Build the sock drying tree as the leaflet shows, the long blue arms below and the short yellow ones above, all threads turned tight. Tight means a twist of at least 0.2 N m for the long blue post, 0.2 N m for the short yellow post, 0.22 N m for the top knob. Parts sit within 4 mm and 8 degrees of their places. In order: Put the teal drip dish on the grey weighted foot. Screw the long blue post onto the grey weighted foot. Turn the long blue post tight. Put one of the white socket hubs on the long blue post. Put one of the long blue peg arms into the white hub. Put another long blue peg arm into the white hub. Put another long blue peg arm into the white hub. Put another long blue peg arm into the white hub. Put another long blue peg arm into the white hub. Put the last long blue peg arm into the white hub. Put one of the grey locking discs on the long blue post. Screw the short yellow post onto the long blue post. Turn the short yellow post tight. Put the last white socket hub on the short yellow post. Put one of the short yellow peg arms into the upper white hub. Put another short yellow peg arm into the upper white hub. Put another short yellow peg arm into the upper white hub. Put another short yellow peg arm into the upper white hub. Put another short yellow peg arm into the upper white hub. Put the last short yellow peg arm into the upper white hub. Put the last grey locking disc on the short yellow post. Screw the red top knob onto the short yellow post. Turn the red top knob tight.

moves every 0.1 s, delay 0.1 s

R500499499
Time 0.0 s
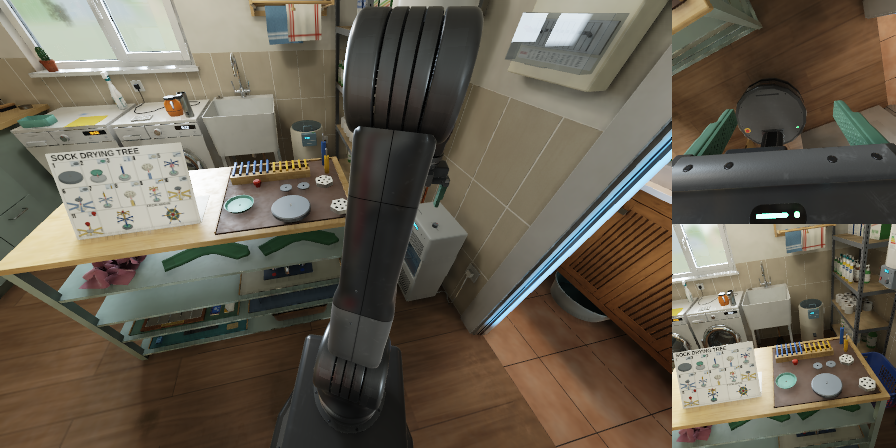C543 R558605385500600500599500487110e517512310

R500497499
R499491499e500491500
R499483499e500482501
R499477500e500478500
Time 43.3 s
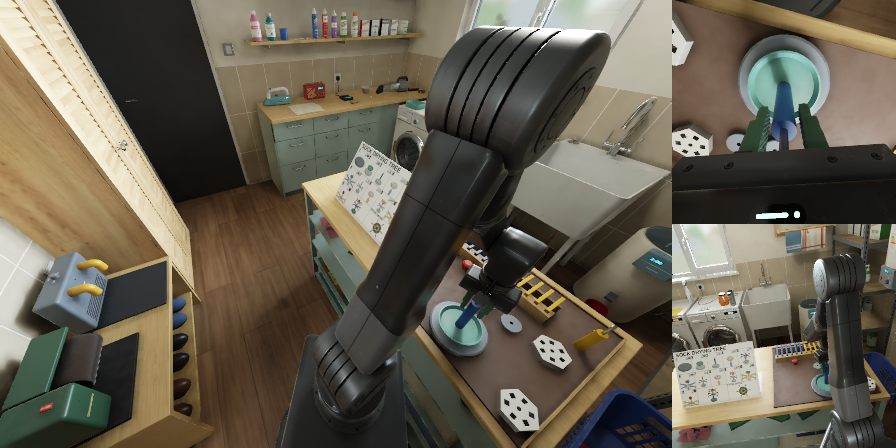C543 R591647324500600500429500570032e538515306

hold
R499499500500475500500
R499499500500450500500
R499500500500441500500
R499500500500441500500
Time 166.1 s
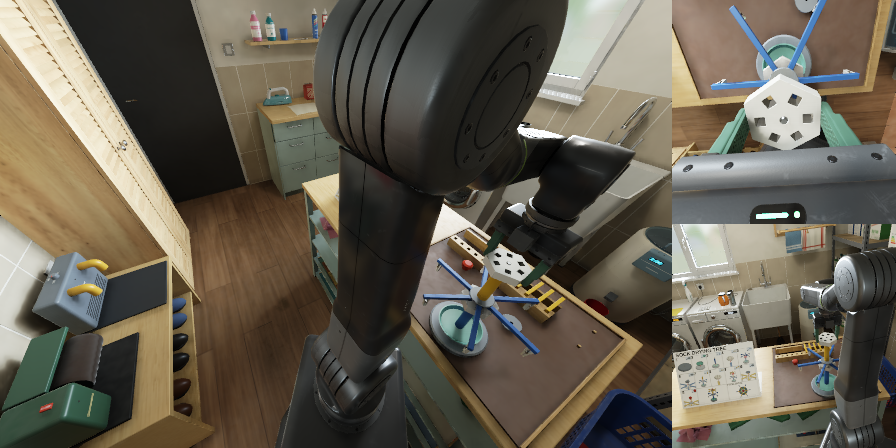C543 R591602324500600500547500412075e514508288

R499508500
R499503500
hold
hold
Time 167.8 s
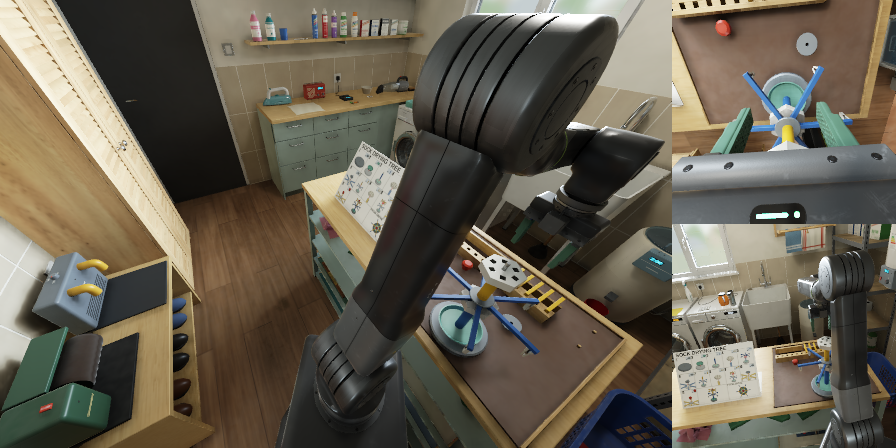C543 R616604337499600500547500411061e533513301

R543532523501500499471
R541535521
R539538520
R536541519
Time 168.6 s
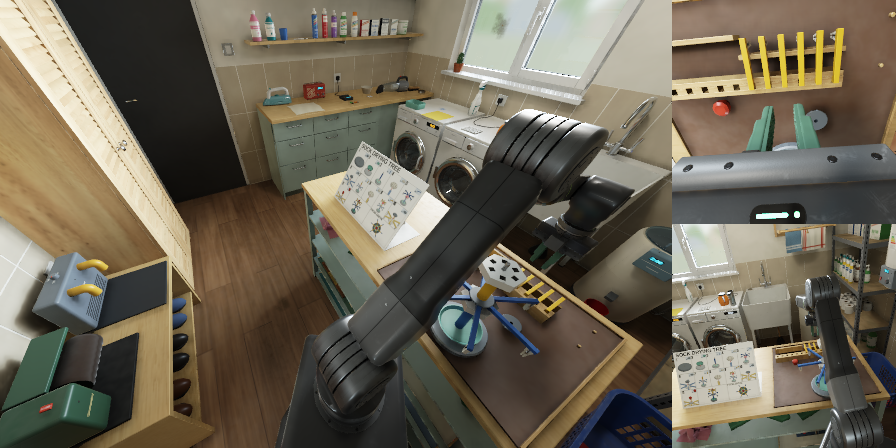C543 R649638354499600500547500411021e570537323

R511545506
R505536503
R502525501
R500515499
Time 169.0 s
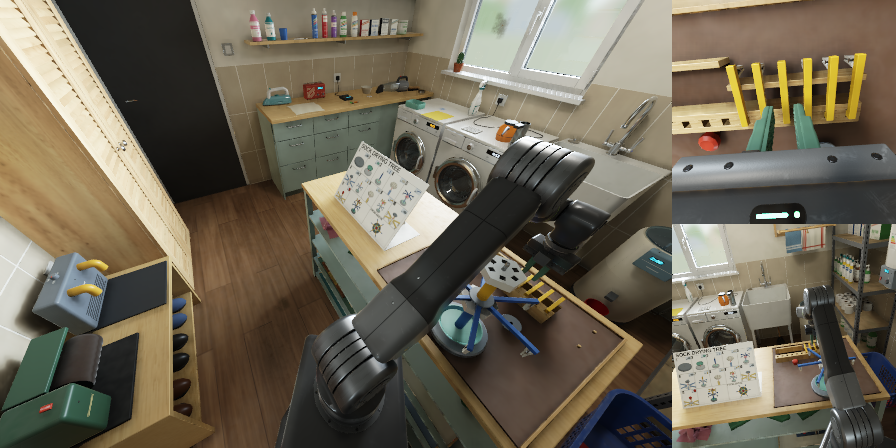C543 R654657357500600500547500411021e579549329

R499506499
hold
hold
hold
R499505499
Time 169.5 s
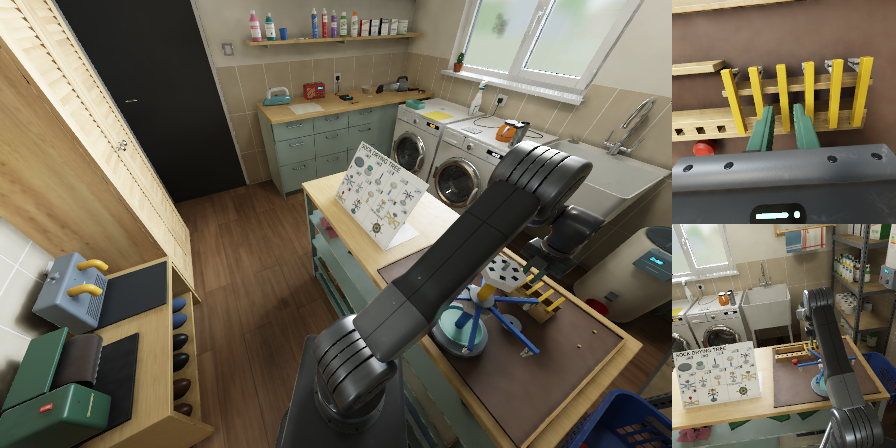C543 R654659357500600500547500411021e580551330

R498511499
R498513499
R499511499
R499508499
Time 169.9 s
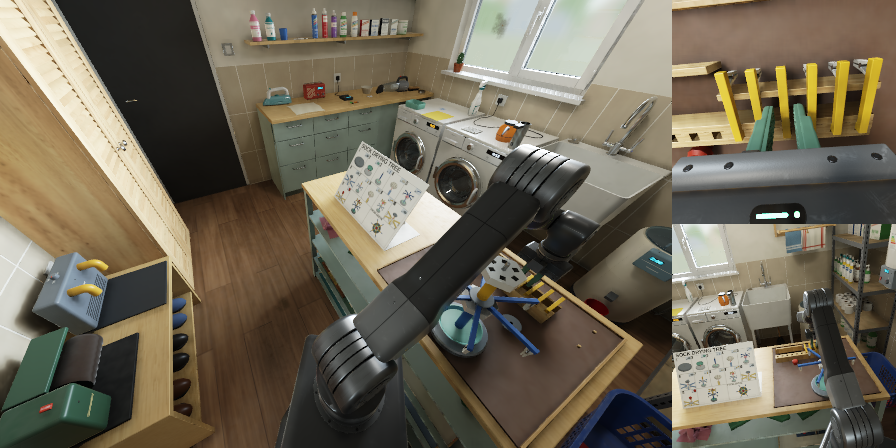C543 R654664357500600500547500411021e582552331

R499504499
R499501499
R499500499
R499499499500500500479
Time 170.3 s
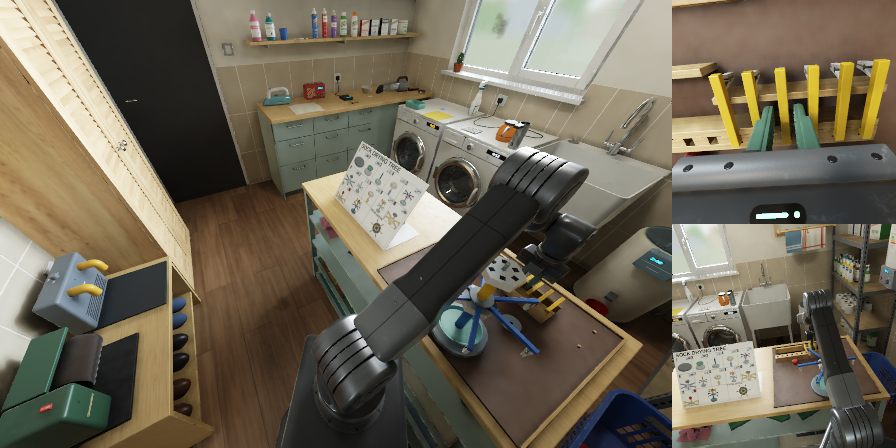C543 R654666357500600500547500411021e582554331

hold
hold
hold
hold
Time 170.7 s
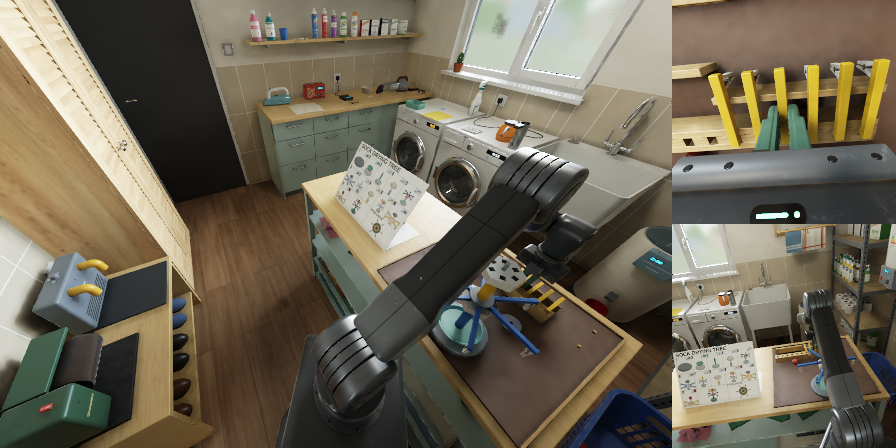C543 R654666357500600500547500411009e582554331

hold
R499485500
R498469499
R495453498500498500500
R491445496500495500500
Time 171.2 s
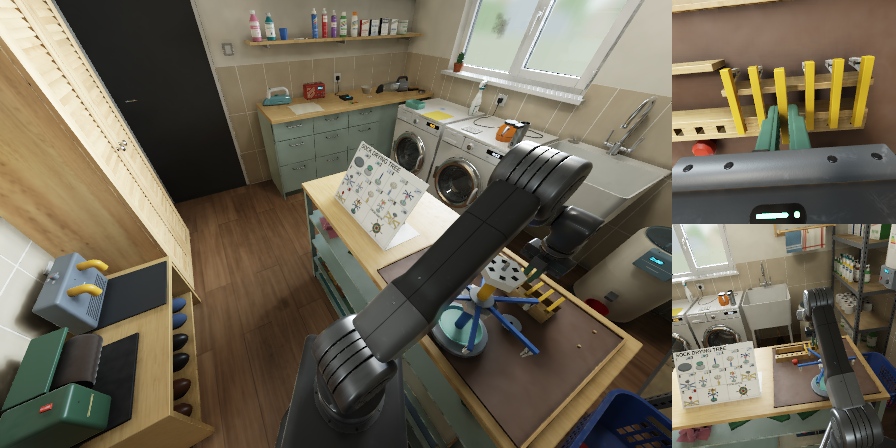C543 R654658357500600500547500412009e580551330

R480445494500487500500
R468449490500478500500
R461452488500472500500
R459455487499468500500
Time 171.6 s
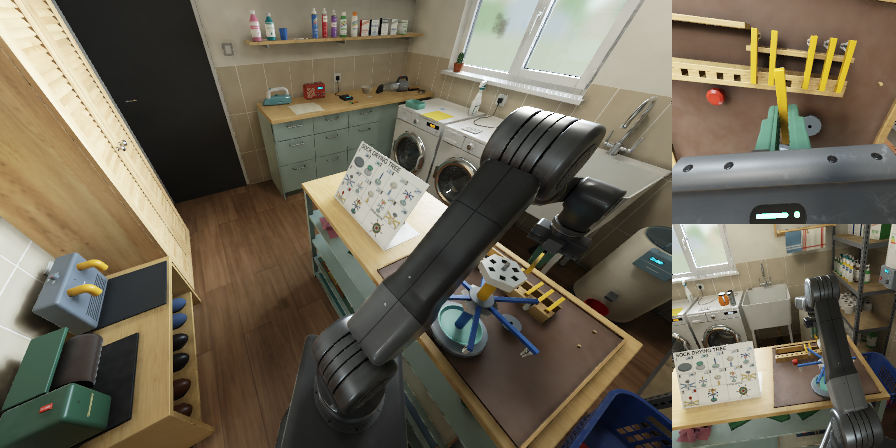C543 R644634354501600501567500426009e568536324

R457457487499467500500
R456458487500467501500
R454459487500467501500
R453461487500467500500
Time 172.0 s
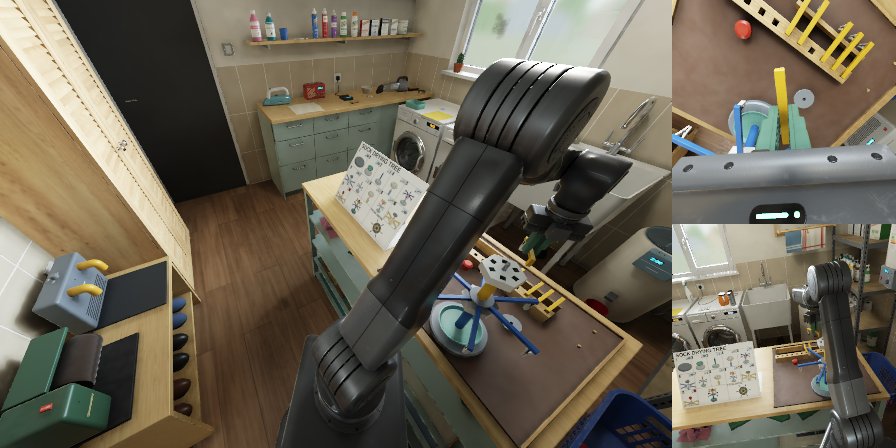C543 R626616348500600501594500467009e550521314

R452462486499467500500
R451464485499467501500
R450467485500468501500
R450471485500469501500
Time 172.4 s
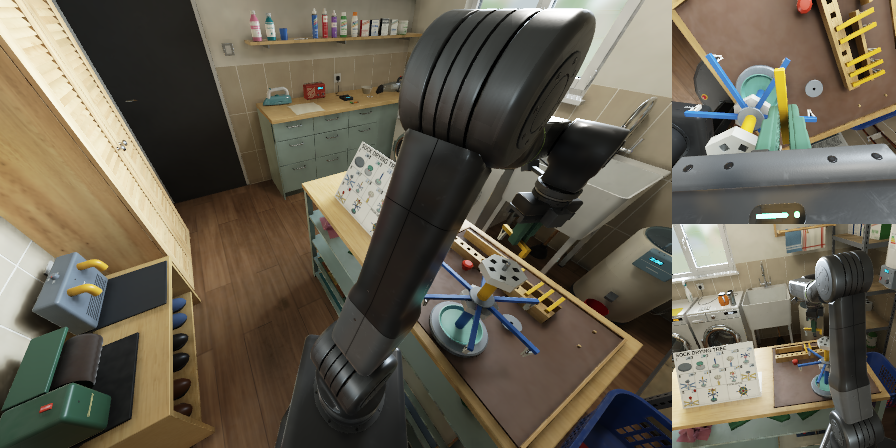C543 R605600342501600500599499516009e530512302

R452480486500476501500
R459491489500484500500
R473504493499492500500
R486512496
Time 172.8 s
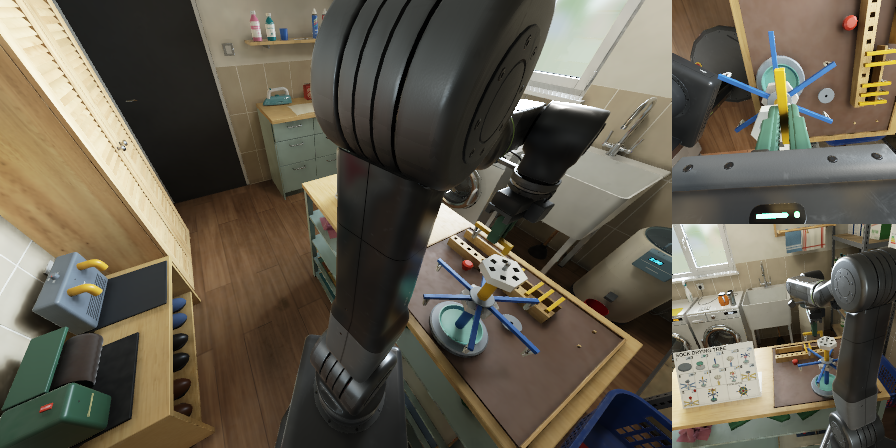C543 R587593337501600501589499546009e513508289

R495510499500499501500
hold
hold
hold
R499500500
